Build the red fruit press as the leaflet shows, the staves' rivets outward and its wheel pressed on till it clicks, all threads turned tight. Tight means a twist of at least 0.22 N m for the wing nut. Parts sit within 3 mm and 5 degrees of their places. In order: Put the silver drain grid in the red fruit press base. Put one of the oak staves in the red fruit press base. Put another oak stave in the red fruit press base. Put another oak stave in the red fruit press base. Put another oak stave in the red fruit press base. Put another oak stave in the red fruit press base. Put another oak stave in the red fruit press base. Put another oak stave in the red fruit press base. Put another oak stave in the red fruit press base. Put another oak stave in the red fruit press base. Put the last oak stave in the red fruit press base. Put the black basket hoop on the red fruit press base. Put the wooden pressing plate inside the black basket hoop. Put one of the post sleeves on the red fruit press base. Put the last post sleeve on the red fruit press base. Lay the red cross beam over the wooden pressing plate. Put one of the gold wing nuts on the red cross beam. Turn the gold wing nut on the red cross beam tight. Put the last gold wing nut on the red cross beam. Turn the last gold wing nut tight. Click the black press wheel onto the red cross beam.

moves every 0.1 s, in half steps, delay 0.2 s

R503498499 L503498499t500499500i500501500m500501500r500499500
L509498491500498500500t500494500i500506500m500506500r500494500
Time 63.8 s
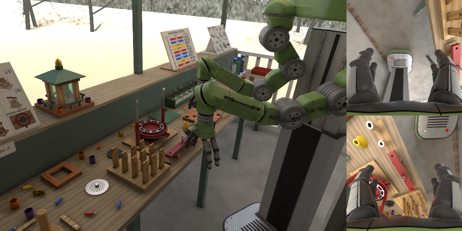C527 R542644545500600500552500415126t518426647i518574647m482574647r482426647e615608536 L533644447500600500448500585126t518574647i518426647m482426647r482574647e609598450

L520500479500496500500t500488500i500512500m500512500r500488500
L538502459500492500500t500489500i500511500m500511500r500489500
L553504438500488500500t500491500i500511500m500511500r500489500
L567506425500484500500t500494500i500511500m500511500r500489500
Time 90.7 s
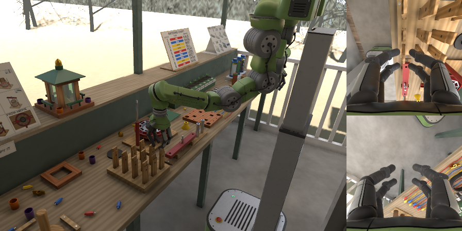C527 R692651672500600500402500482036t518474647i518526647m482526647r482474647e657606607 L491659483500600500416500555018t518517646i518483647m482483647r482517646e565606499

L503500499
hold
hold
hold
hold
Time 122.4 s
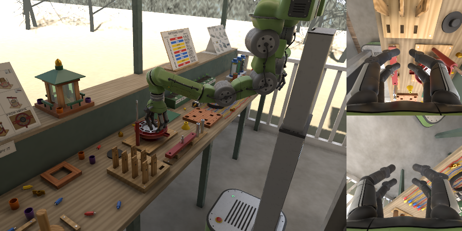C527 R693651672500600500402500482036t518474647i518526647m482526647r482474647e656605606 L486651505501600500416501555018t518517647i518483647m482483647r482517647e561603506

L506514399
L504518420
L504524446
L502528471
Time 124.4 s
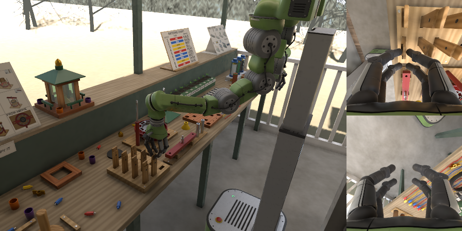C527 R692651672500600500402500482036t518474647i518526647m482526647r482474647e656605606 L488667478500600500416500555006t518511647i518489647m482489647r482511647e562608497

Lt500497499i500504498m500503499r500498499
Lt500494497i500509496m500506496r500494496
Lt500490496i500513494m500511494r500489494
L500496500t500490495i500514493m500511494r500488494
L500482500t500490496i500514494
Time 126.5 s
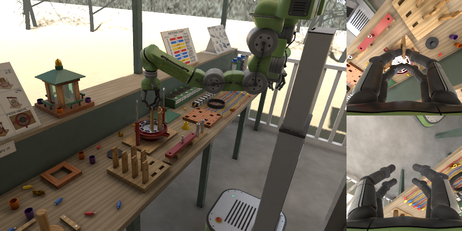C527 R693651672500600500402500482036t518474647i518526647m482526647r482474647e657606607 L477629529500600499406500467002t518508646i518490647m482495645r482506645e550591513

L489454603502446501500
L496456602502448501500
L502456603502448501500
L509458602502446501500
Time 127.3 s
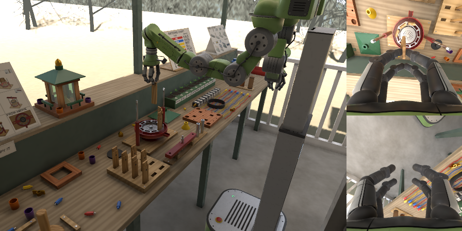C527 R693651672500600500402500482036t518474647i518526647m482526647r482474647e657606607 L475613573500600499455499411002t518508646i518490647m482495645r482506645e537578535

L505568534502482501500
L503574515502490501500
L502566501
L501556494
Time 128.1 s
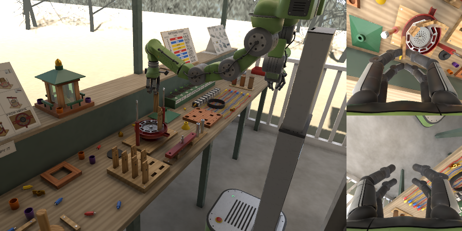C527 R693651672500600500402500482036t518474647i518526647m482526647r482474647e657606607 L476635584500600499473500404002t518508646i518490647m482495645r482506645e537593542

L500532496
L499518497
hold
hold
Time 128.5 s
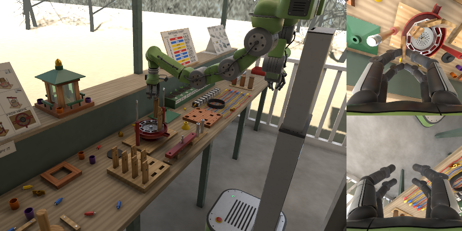C527 R692651672500600500402500482036t518474647i518526647m482526647r482474647e657606607 L476644584500600500473500404002t518508646i518490647m482495645r482506645e539597541

hold
L502498496
hold
hold
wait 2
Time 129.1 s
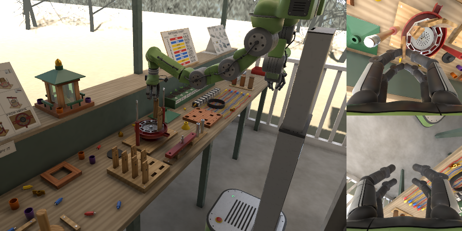C527 R693651672500600500402500482036t518474647i518526647m482526647r482474647e657606607 L476644584500600500473500404002t518508646i518490647m482495645r482506645e539597541

L502498496
hold
hold
L500498496
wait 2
L497500485501498498500
L494502472
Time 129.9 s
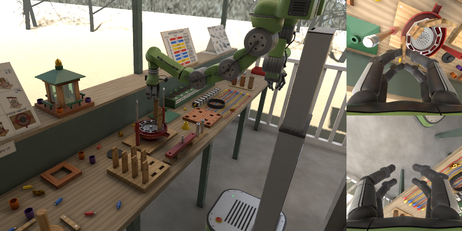C527 R693651672500600500402500482036t518474647i518526647m482526647r482474647e657606607 L476644584500600500473500404002t518508646i518490647m482495645r482506645e539597541

L492506468
L493510474503500499500
L496512482
L500512491
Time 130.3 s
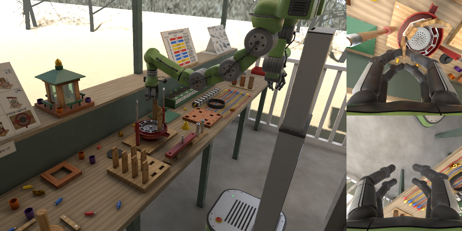C527 R693651672500600500402500482036t518474647i518526647m482526647r482474647e657606607 L475645579501600500474500403002t518508646i518490647m482495645r482506645e538598539

L501512498
L503512499
L501508498
hold
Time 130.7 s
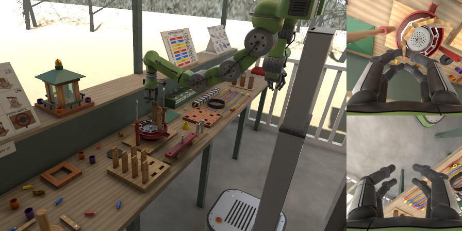C527 R693651672500600500402500482036t518474647i518526647m482526647r482474647e657606607 L475648578501600501474501403002t518508646i518490647m482495645r482506645e539599537

hold
hold
L502506496
L501514498
L501518498
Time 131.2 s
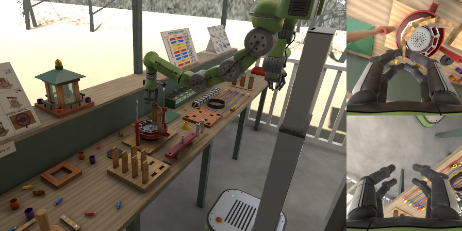C527 R693651672500600500402500482036t518474647i518526647m482526647r482474647e657606607 L475649578501600501474501403002t518508646i518490647m482495645r482506645e539600537

L501514498t500493497i500511495m500508496r500492496
L502510496t500498499i500504499m500503499r500497499
Lt500501500i500499500m500499500r500501500
Lt500501500m500499500r500501500
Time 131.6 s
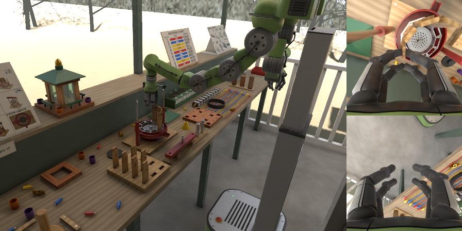C527 R692651672500600500402500482036t518474647i518526647m482526647r482474647e657606607 L475652578501600501474501403002t518508647i518490647m482494645r482506645e539600537

Lt500502500i500498500m500498500r500502500
Lt500502500i500498500m500498500r500502500
Lt500505500i500495500m500494500r500505500
Li500497500m500494501r500506501
Lm500495501
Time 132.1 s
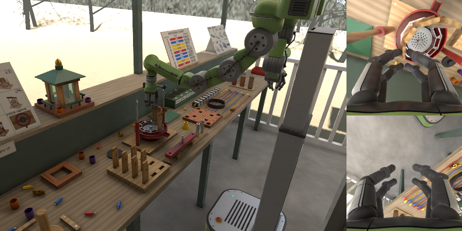C527 R693651672500600500402500482036t518474647i518526647m482526647r482474647e657606607 L475653578501600501474501403008t518512647i518487647m482491646r482509646e539601537

Lm500497501r500503501
L501496498m500498500r500502500
L501482498
L500466496
L501458489500496500500
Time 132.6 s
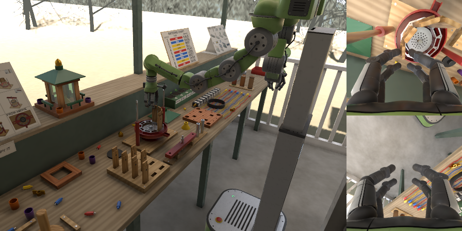C527 R693651672500600500402500482036t518474647i518526647m482526647r482474647e657606607 L475652578501600501474501403014t518515647i518485647m482485647r482515647e539600537

L505462478500492500500t500502500i500498500m500498500r500502500
L507478456500484500500
L508492434500476500500t500501500
L511502411498466499500
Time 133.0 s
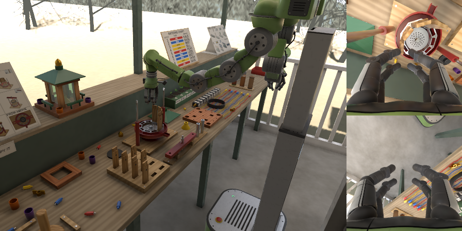C527 R693651672500600500402500482036t518474647i518526647m482526647r482474647e657606607 L475645575500600501478502402016t518516647i518484647m482484646r482516646e540601535

L514506397498460499500
L514508388498458499500
L513508385499456497500
L513508385499456497500
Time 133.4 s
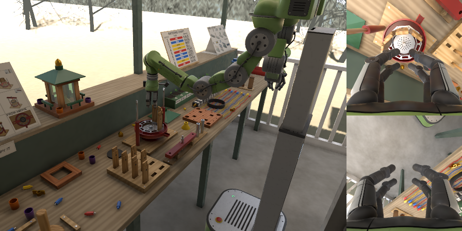C527 R693651672500600500402500482036t518474647i518526647m482526647r482474647e657606607 L477645560500600501499501400018t518517647i518483647m482483646r482517646e543606527

L513508385498456499500
L513508385498456499500
L512508384498454499500
L504506385498456499500
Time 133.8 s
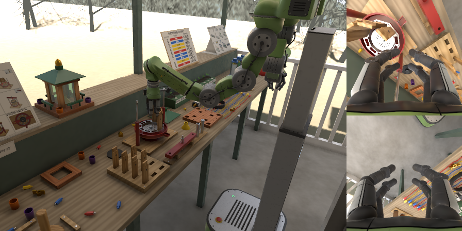C527 R693651672500600500402500482036t518474647i518526647m482526647r482474647e657606607 L480646536500600501530501405018t518517647i518483647m482483646r482517646e549611516

L498506384498456499500
L488506385498456499500
L481508390498456499500
L478512400498460499500
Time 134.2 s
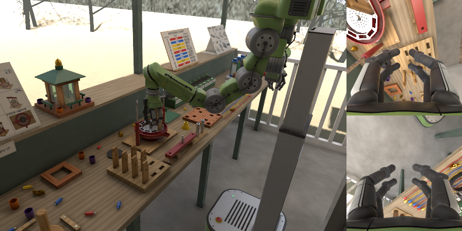C527 R693651672500600500402500482036t518474647i518526647m482526647r482474647e657606607 L481648512500600501559501419018t518517647i518483647m482483646r482517646e552613507

L481516413498468499500
L486532436497476501500
L492546460499484502500
L498546483
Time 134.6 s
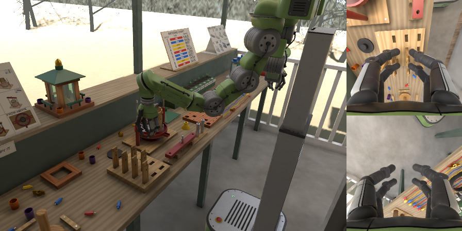C527 R692651672500600500402500482036t518474647i518526647m482526647r482474647e657606607 L476650491501600501580500439018t518517647i518483647m482483646r482517646e548613499

L500534496
L502518501
hold
hold
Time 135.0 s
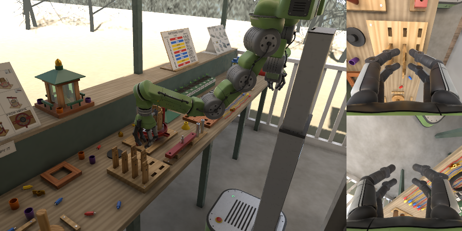C527 R692651672500600500402500482036t518474647i518526647m482526647r482474647e657606607 L475659486501600501584500445018t518517647i518483647m482483646r482517646e548615498

hold
hold
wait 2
L502500501
hold
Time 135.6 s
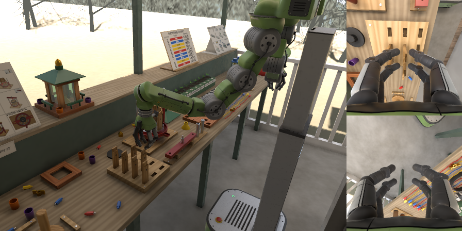C527 R692651672500600500402500482036t518474647i518526647m482526647r482474647e657606607 L475660486500600501584500445018t518517647i518483647m482483646r482517646e549615498

hold
hold
L503512499500498500500
L502526501
L502530501498498499500
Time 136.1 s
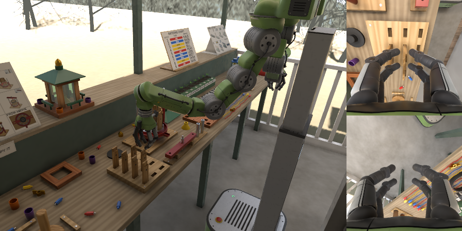C527 R692651672500600500402500482036t518474647i518526647m482526647r482474647e657606607 L475660486500600501584500445018t518517647i518483647m482483646r482517646e549616498

L503526499t500497500i500504500m500503500r500498500
L503516499t500495500i500506500m500505500r500495500
Lt500495500i500506500
Lt500495500i500506500m500505500r500495500
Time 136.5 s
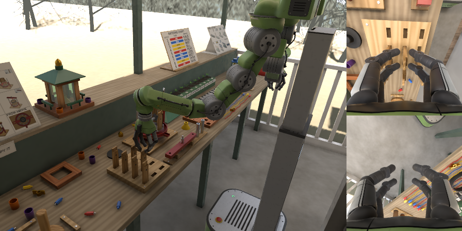C527 R692651672500600500402500482036t518474647i518526647m482526647r482474647e657606607 L475666486501600500584499446016t518516647i518484647m482484646r482517646e549616498

Lt500495500i500506500m500505500r500495500
Lt500495500i500506500m500505500r500495500
Lt500495500i500505500m500502500r500498500
Lt500497498i500505497m500505497r500495497
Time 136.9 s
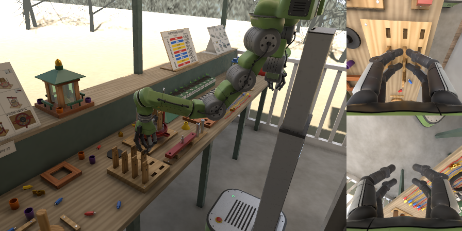C527 R692651672500600500402500482036t518474647i518526647m482526647r482474647e657606607 L475667486501600500584499446002t518509647i518491647m482489647r482511647e550616498

L503496499t500495496i500509494m500510495r500490495
L503482499t500498498i500504497m500505498r500495498
L501462498
L501436498
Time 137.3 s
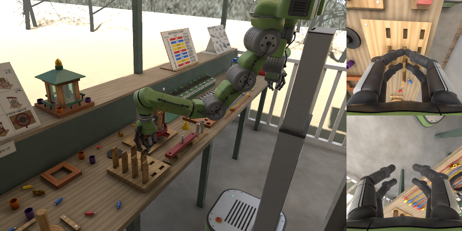C527 R692651672500600500402500482036t518474647i518526647m482526647r482474647e657606607 L475666487501600500584499446000t518507646i518495646m482491646r482510646e550616498

L501416498t500498499m500505498
L499410502500502500500
L500414504500506500500
L500414509500512500500
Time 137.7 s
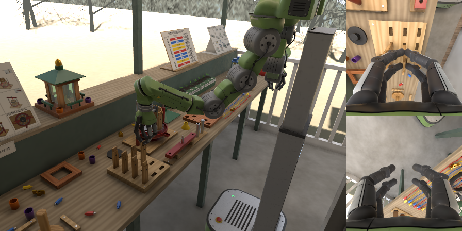C527 R692651672500600500402500482036t518474647i518526647m482526647r482474647e657606607 L475652486500600500584500446000t518507646i518494646m482490647r482510647e548614498

L500410518501524498500
L500408530501538498500
L497420544500554500500
L495440556500568500500
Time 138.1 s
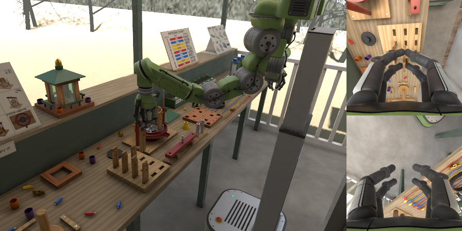C527 R692651672500600500402500482036t518474647i518526647m482526647r482474647e657606607 L475634489500600500577500436000t518507646i518494646m482490647r482510647e546602499

L494464562500578500500
L493480564500580500500
L493492564500580500500
L495494565500580500500
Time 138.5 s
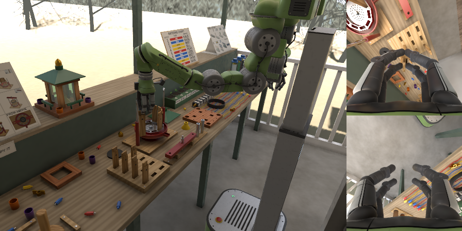C527 R692651672500600500402500482036t518474647i518526647m482526647r482474647e657606607 L474624501500600499536500407000t518507646i518494646m482490647r482510647e546589503

L496494563502580501500
L496494563502580501500
L496494563500580500500
L495494565500580500500
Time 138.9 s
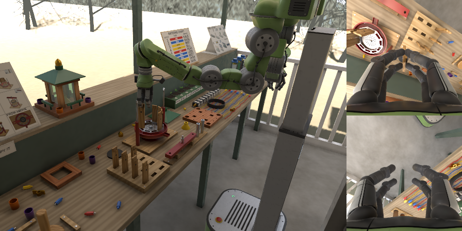C527 R692651672500600500402500482036t518474647i518526647m482526647r482474647e657606607 L472623517500600500471500404000t518507646i518494646m482490647r482510647e545585510

L493496564502580501500
L494496562502580501500
L494496562500580500500
L496496563500580500500
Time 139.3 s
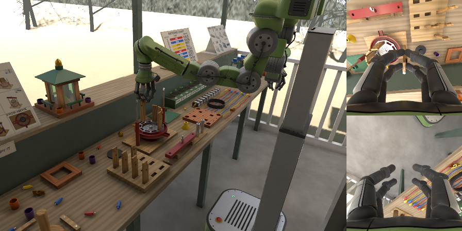C527 R692651672500600500402500482036t518474647i518526647m482526647r482474647e657606607 L471622529500600500428500431000t518507646i518494646m482490647r482510647e543582514

L496500563502580501500
L496502563502580501500
L496506563502580501500
L496512563502580501500
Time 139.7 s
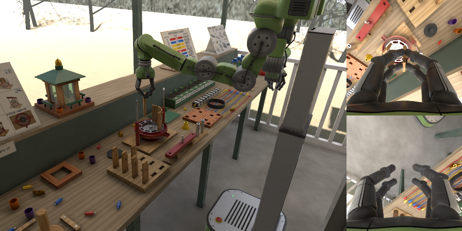C527 R692651672500600500402500482036t518474647i518526647m482526647r482474647e657606607 L469622543500600500401500483000t518507646i518494646m482490647r482510647e541578520

Re500502500 L494518562502580501500e489480530
L494522562502580501500e488484532
L494524562502580501500e485496533
Re500502500 L494528562502580501500e484510535
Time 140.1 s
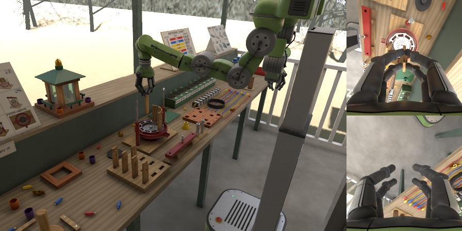C527 R692651672500600500402500482036t518474647i518526647m482526647r482474647e657607607 L468626559501600500412501547000t518507646i518494646m482490647r482510647e537574528

L495530561502576501500
L496534554501570503500
L497546539501552503500
L499556524502534501500
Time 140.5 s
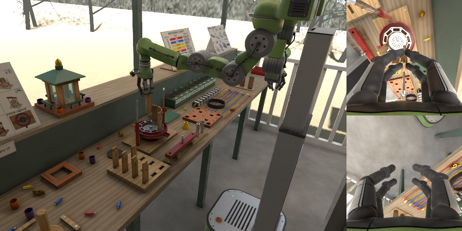C527 R692651672500600500402500482036t518474647i518526647m482526647r482474647e657607607 L467632570501600499445501583000t518507646i518494646m482490647r482510647e535574534

L500552509504516502500
L500538500
L500520496502500501500
Lt500499499
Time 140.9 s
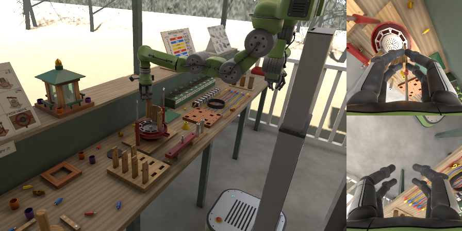C527 R692651672500600500402500482036t518474647i518526647m482526647r482474647e657607607 L466642576500600500465500594000t518507646i518494646m482490647r482510647e533577538

L502500496
Lt500498499
hold
hold
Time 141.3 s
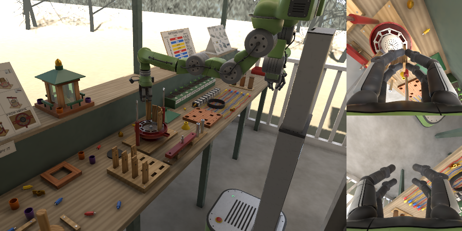C527 R693651672500600500402500482036t518474647i518526647m482526647r482474647e657607607 L466644575500600500465500594000t518508646i518494646m482490647r482510647e533578537

hold
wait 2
L502500496
hold
hold
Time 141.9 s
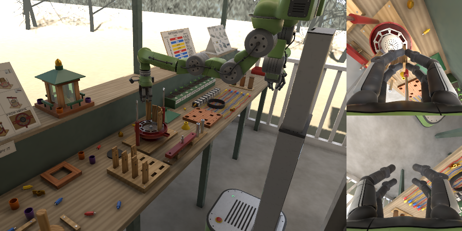C527 R693651672500600500402500482036t518474647i518526647m482526647r482474647e657607607 L466644575500600500465500594000t518507646i518494646m482490647r482510647e533578537

hold
L497504496502498501500
L497512496
L498516495502500501500
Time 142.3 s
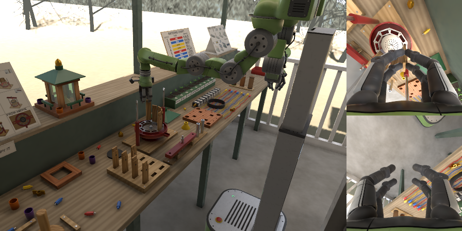C527 R693651672500600500402500482036t518474647i518526647m482526647r482474647e657607607 L466644575500600500465500594000t518507646i518494646m482490647r482510647e533579537

L499514497
L501512498
L501510498
L502506496
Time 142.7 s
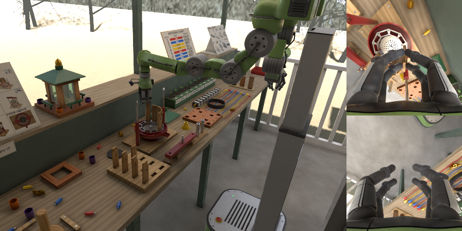C527 R692651672500600500402500482036t518474647i518526647m482526647r482474647e657607607 L465647575500600501464499593000t518507646i518494646m482490647r482510647e533580537

hold
hold
hold
L501506498
